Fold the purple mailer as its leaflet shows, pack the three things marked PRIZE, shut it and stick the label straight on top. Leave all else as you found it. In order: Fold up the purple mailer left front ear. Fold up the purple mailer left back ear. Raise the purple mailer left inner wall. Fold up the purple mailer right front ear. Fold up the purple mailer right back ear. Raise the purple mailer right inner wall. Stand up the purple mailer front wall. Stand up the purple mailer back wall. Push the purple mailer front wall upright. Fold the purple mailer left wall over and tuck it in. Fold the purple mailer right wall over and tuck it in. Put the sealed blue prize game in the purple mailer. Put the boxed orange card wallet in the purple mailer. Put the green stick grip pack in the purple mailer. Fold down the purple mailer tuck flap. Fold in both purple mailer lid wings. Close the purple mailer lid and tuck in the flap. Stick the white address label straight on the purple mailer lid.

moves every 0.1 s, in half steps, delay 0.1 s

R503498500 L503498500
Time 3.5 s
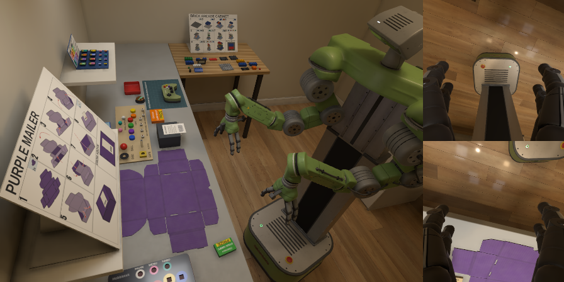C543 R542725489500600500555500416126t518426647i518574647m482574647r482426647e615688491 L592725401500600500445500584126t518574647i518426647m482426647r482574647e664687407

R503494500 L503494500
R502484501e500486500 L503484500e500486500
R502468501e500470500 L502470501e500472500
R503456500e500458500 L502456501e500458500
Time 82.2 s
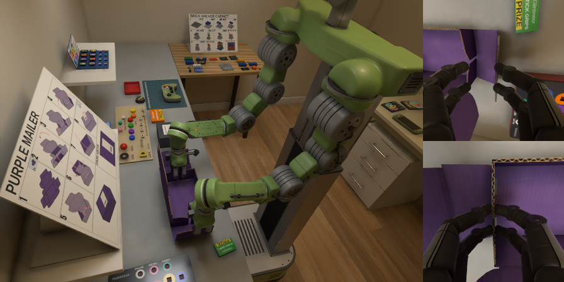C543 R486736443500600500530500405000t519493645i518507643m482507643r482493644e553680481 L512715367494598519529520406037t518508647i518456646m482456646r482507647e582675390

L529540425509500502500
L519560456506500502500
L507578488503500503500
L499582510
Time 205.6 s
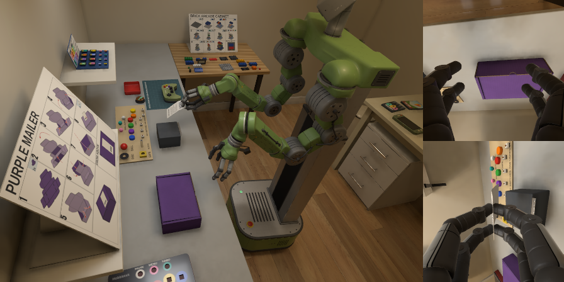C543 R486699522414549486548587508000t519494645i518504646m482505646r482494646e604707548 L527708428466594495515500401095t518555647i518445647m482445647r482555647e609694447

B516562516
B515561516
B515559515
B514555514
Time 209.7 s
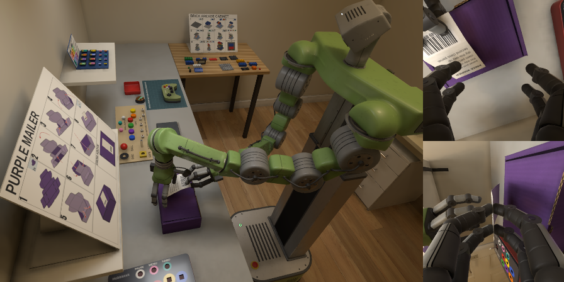C543 R499712416409534476533594509000t519494645i518504646m482505646r482494646e600711491 L479708398501600497482497402095t518555647i518445647m482445647r482555647e553662396

R500516500 L503506500
R498532499 L504514501
R500530500 L504518501
R502522501501500496500 L503516503
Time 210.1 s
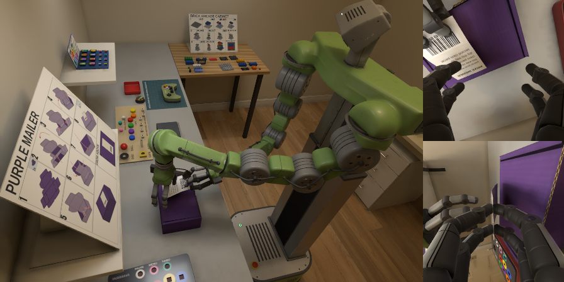C543 R498716416409534476533594509000t519494645i518504646m482505646r482494646e600711491 L479710398501600497482497402095t518555647i518445647m482445647r482555647e554663396

R502518501503502487500 L504516501
R503514500505502481500 L506516502
R503510500505500478500 L506516502
R503508500507500477500 L504516501
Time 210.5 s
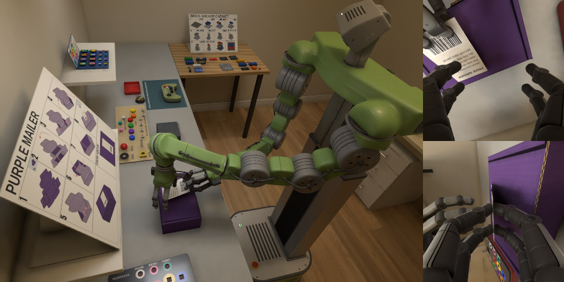C543 R499720416413544478543590511000t519494645i518504646m482505646r482494646e599711489 L479714398501600497482497402095t518555647i518445647m482445647r482555647e554666396

R503506500507500477500 L504516501
R503506500505500475500 L504516501
R502504501505500475500 L504518501500502500500
R500504500507500477500 L504516501
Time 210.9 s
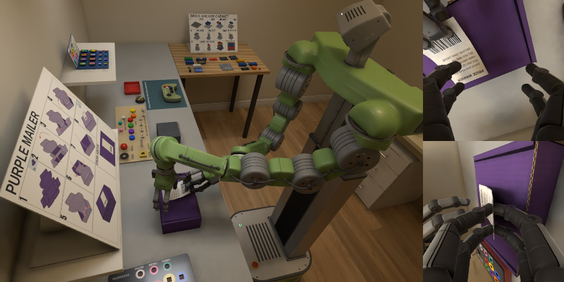C543 R499722416422560480558580514000t519494645i518504646m482505646r482494646e595710485 L480718398501600497482497402095t518555647i518445647m482445647r482555647e555669396

R500504500507500477500 L504516501
R500502500505500478500 L504516501
R501500498503500487500 L507520501
L510520503
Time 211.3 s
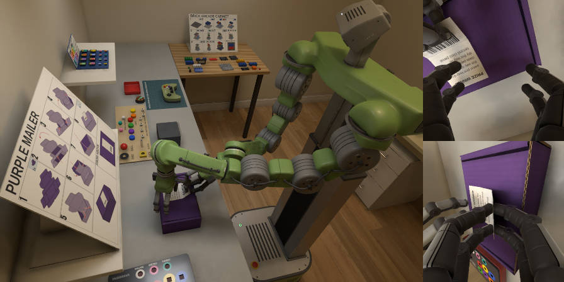C543 R499724416433572482570569518000t519494645i518504646m482505646r482494646e590707480 L480722399501600497481497402095t518555647i518445647m482445647r482555647e555671396

L510518503
L506516502
L504516501
L504514498
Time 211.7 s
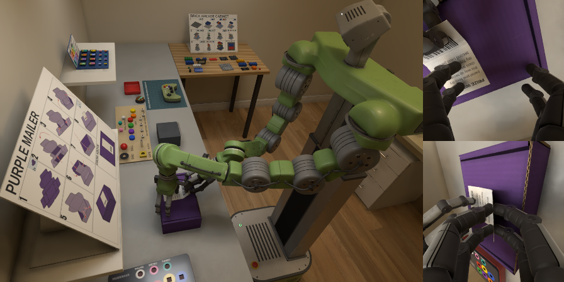C543 R499724416434573483571568518000t519494645i518505646m482505646r482494646e590707479 L481726399501600497481497402095t518555647i518444647m482445647r482555647e557674396

L506514500
hold
hold
Rt500514492i500478487m500478487r500524485
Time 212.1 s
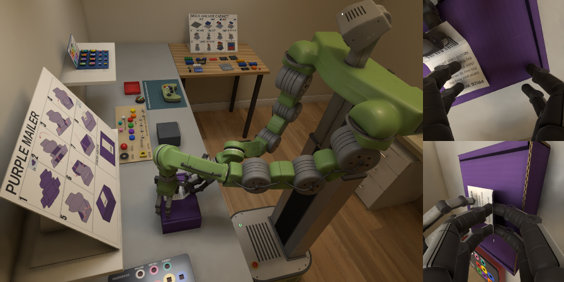C543 R499724416434573483571568518000t519494645i518505646m482505646r482494646e589707479 L481727399501600499481499402095t518555647i518444647m482444646r482555647e557674396

R504492501500500500500t500505498i500492497m500492497r500509496
Rt500499500i500501500m500501500r500499500
R503492503501498498500t500499500m500501500r500499500
Rt500499499i500502499m500501499r500499499
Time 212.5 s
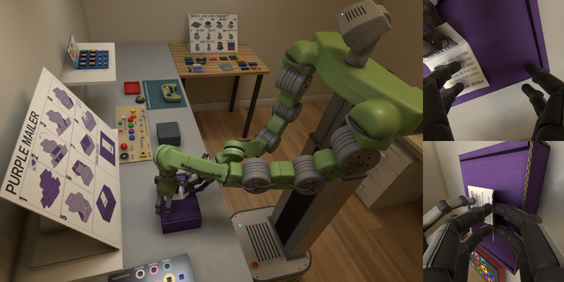C543 R499724416434574483571568518000t519493646i518506647m482506646r482492647e589707479 L481727399500600499481499402095t518555647i518444647m482444646r482555647e557675396

R505494504t500498500i500501499m500501499r500498499 Li500501499
R512494505t500494500i500505499m500506500r500494500
R518494507t500493501i500507499m500509500r500492500
R519494505i500506498m500508500 Li500499500
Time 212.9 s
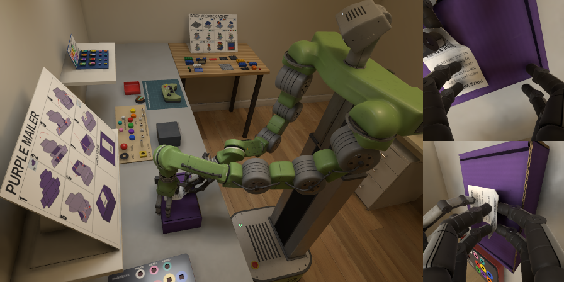C543 R500723417435574482572567519008t519489646i518513648m482510646r482489646e590707479 L481727399501600499481499402094t518555647i518445646m482441646r482555647e557675396

R516494503t500497501i500504498m500504501 Lm500505502
R516494503i500502498 Lm500507502
R515496504t500499500 L503508497494498500500m500509502
R515496504i500499498 Lm500511502
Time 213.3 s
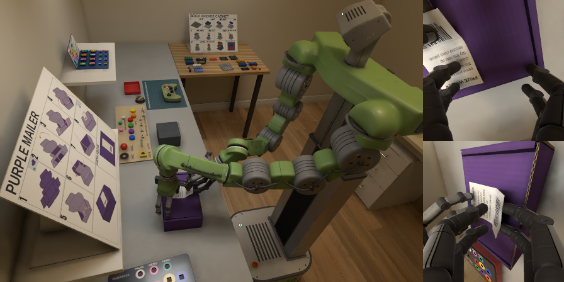C543 R503723417435574482571567519019t519485647i518519647m482516647r482484646e591707481 L481727400501600499480499402095t518555647i518444646m482437645r482555647e557675396

R515496504i500498498 Li500501501m500513503
R515496504i500497498 Lm500513503
R516496503 Lm500514503
R517494504i500496498 Lm500514502
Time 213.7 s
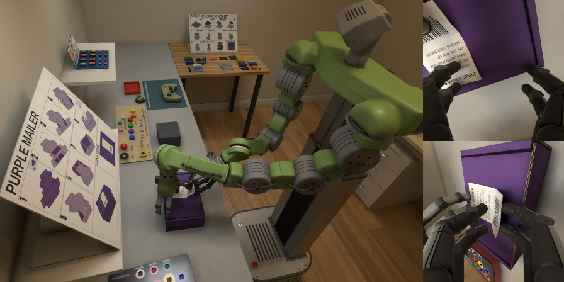C543 R505723418435574482571568519018t519484646i518519647m482516647r482484646e593707482 L481727400500600499480499402096t518555647i518444647m482440646r482555647e558675396

R520494504 Lm500515502
R526494506 Li500501500
R532494509i500497499 Lm500514502
R532496509i500500501 Lm500515502
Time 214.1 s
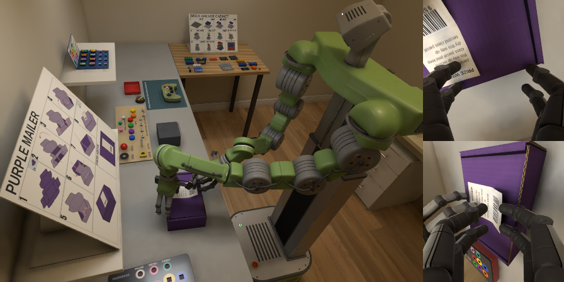C543 R509722419435574482571568519015t519484646i518516645m482516647r482484646e595707484 L481727400500600499481499402095t518555647i518444647m482442646r482555647e558675396

R528496508 Lm500515501
R516498503i500501501
Lm500515501
hold
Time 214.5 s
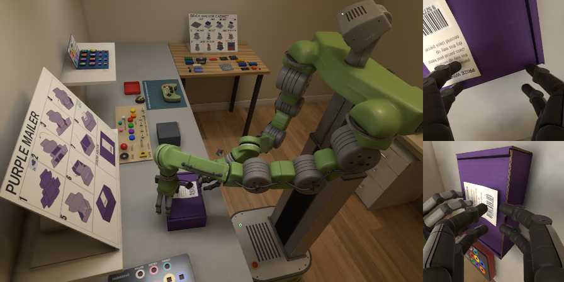C543 R514721421435574483571567519016t519484646i518516646m482516647r482484646e597707487 L481727400500600499481499402095t518555647i518445647m482444646r482555647e558675396

hold
hold
hold
R501498498
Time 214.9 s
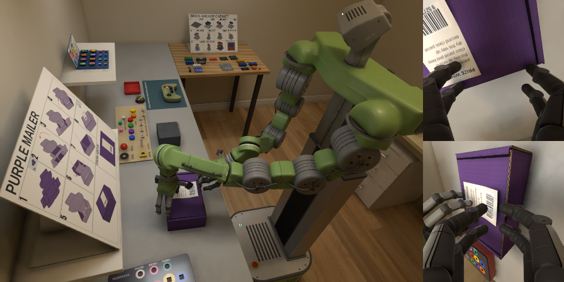C543 R514721420435574483572567519016t519484646i518516646m482516647r482484646e597707487 L481727400500600499481499402095t518555647i518444647m482444646r482555647e558675396

R503498497
hold
hold
Lm500514502
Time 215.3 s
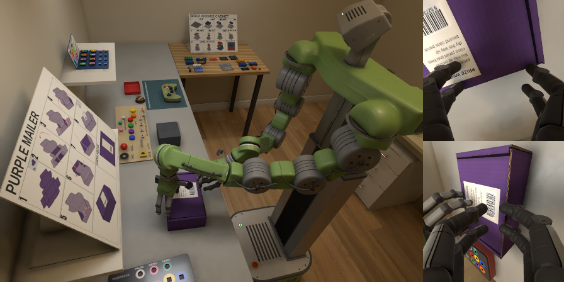C543 R514721420435574483572567519016t519484646i518516646m482516647r482484646e597707487 L481727400500600499481499402095t518555647i518444647m482444646r482555647e558675396

R498498499501500498500t500497500i500503500m500503499r500497500 L502508494
R494488498503504490500t500491500i500508500m500509499r500492500 L502490494
R491476498505508481500t500486500i500514500m500514499r500487500 L505470491
R490470497507510477500t500483500i500517500m500517500r500483500 L518456481496498502500m500501500
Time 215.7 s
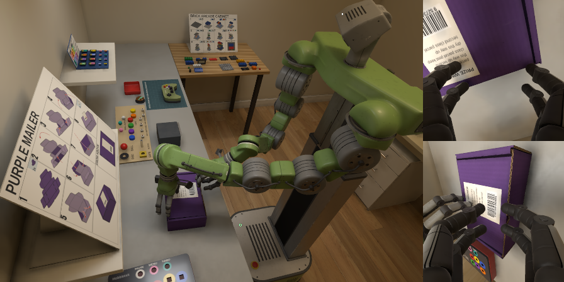C543 R513720420439578485575563518027t519478647i518521646m482521646r482479646e595706484 L482725399500600498481498402095t518555647i518445647m482455648r482555647e558674396

R491472495507508477500t500486500i500515500m500514500r500485500 L534452466499496504500m500490499
R485482496505504475500t500492500i500509500 L550456450499494507500m500488499
R478496495505502475500 L559458440499494510500m500491499
R474502494505500475500 L561462437501494508500
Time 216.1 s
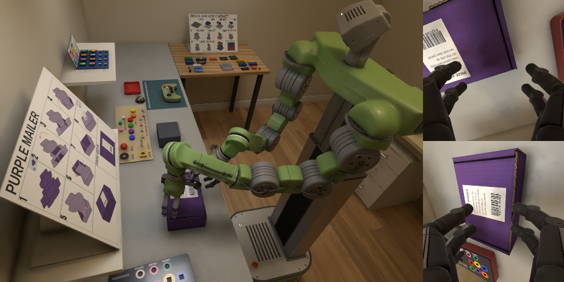C543 R510716419454588491586547517058t519463647i518537646m482536646r482463646e586701474 L489716390495600497484496401095t518555647i518445647m482447647r482555647e564675393

R472504492505500475500 L560464435501494508500
R471504494505500475500 L560464435501494508500
R473504495505500475500 L560462435499492507500
R474506497504500477500 L560460435499492507500
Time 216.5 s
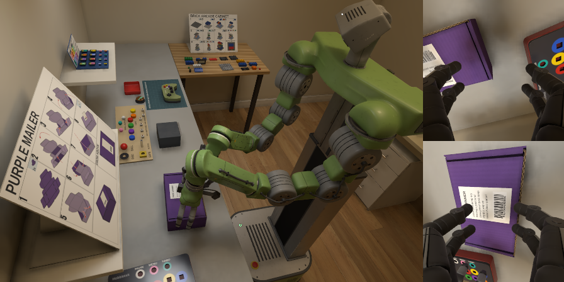C543 R504717418472596495594529519059t519462647i518538646m482537646r482462646e575694467 L502708376487599498489496401095t518555647i518445647m482445647r482555647e577678387

R476510498504500480500 L556464440499494507500
R477514496504500483500 L537478463500496506500
R477516496504500483500
R476518498503500481500
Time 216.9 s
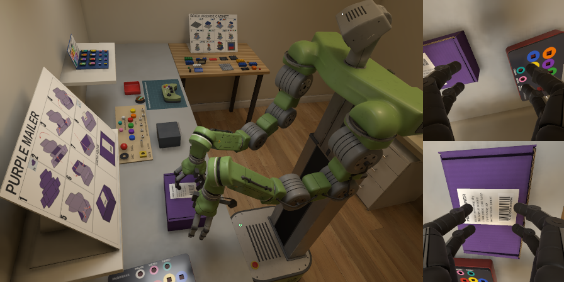C543 R499720417487599498597513519059t519462647i518538646m482537646r482462646e565687462 L511701366482598497494496400095t518555647i518445647m482445647r482555647e587678384

R479518498501500483500 L500500503
R488516498502500491500 L502498501498500499500
R499516502
R504516501
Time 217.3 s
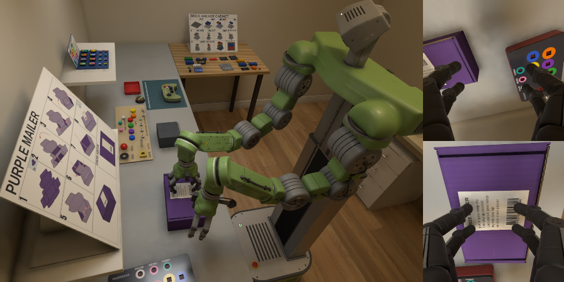C543 R495724416498600500598502519059t519462647i518538646m482537646r482462646e557683459 L510702366483598497493496400095t518555647i518445647m482445647r482555647e587677384

R504514501
R502514501
R499512502 L500500503
R502510501r500499501
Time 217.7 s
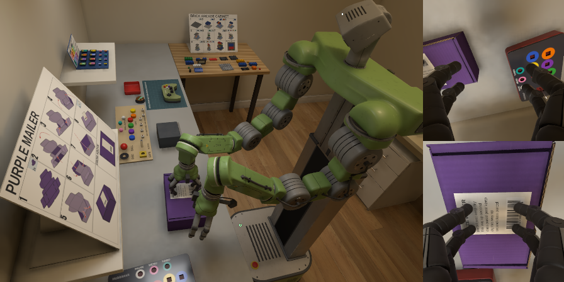C543 R495727416497600500598503519060t519462647i518538646m482538646r482463646e558686459 L511701366483598497494495400095t518555647i518445647m482445647r482555647e587677384

R502506501m500500501
R502488501499500502500
R503466505499500504500
R515450520499504507500
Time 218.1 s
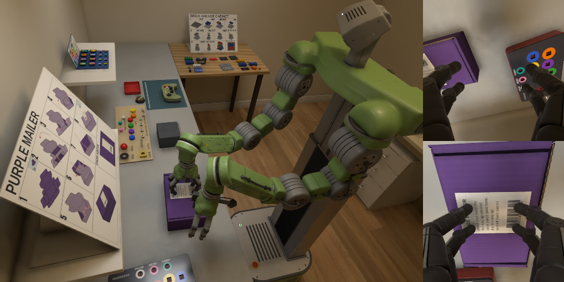C543 R495725416496600499598504519060t519462647i518538646m482538647r482462647e558686459 L510702366483598497494495400095t518555647i518445647m482445647r482555647e587677384

R527450539497508510500
R536452554495510512500
R540454565497512513500
R540456568497512513500 L502498501
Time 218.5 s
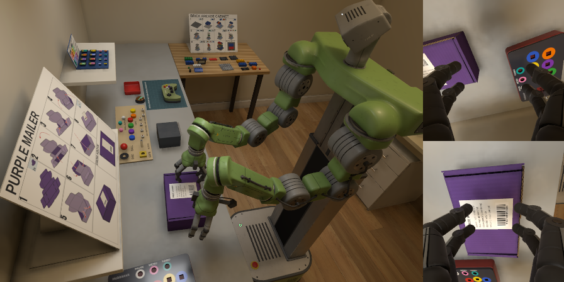C543 R501715425487599497598513513060t519462647i518538646m482538647r482462647e565685465 L511702366483598497494496400095t518555647i518445647m482445647r482555647e587677384

R540456565497512513500
R540456565497512513500e564480548 Le512482502
R538458563497512513500e559482545
R525472539
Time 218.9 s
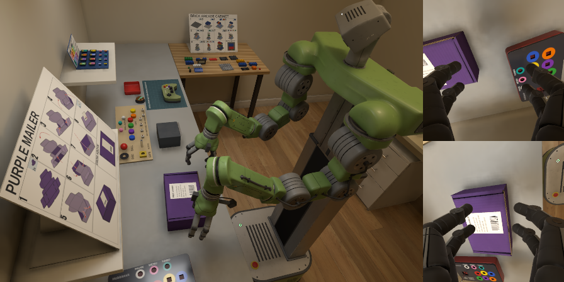C543 R509705439476597495597524504060t519462647i518538646m482538647r482462647e579684476 L510702366483598497494496400095t518555647i518445647m482445647r482555647e587677384

R510490513
R500500503501502498500
hold
hold
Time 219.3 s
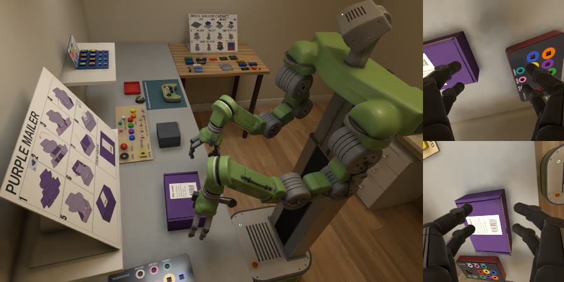C543 R511703442475597495597526501060t519462647i518538646m482538647r482462647e583683479 L510702366483598497494495400095t518555647i518445647m482445647r482555647e587677384

hold
hold
hold
hold
